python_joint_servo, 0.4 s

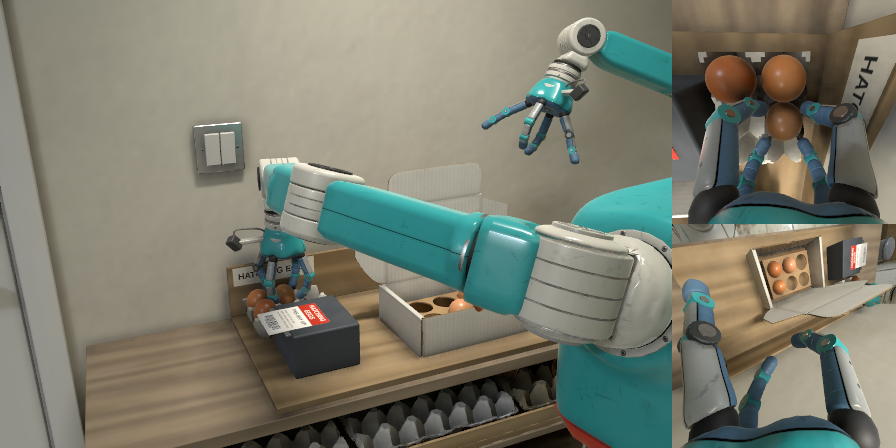R joints 96 57 -57 88 117 -85 35, 489 -130 1169, 6 49 -87, 91 33 25, 126, tips 0 -90 114, 20 0 123, 0 92 112, -20 0 123. L joints 91 44 -91 46 -74 80 56, 632 316 934, 4 0 -100, 79 61 3, 51, tips 0 33 123, 32 0 123, 0 -32 123, -32 0 123. Torso joints 415. Camera -304 722 1387, 83 -46 -31, -49 -87 -3
right.servo_j([1.676, 0.998, -0.989, 1.529, 2.044, -1.491, 0.604])
right.gripper.move(0.126)
right.move_thumb(0.000, -0.090, 0.114)
right.move_index(0.020, 0.000, 0.123)
right.move_middle(0.000, 0.092, 0.112)
right.move_ring(-0.020, 0.000, 0.123)
left.servo_j([1.586, 0.760, -1.595, 0.803, -1.289, 1.393, 0.984])
left.gripper.move(0.051)
left.move_thumb(0.000, 0.033, 0.123)
left.move_index(0.032, 0.000, 0.123)
left.move_middle(0.000, -0.032, 0.123)
left.move_ring(-0.032, 0.000, 0.123)
torso.move(0.415)

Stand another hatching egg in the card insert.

right.servo_j([1.677, 0.997, -0.989, 1.528, 2.044, -1.491, 0.604])
right.move_thumb(0.000, -0.091, 0.114)
left.servo_j([1.582, 0.761, -1.596, 0.808, -1.291, 1.386, 0.986])
left.gripper.move(0.025)
left.move_thumb(0.000, 0.019, 0.120)
left.move_index(0.014, 0.000, 0.118)
left.move_middle(0.000, -0.014, 0.118)
left.move_ring(-0.014, 0.000, 0.118)
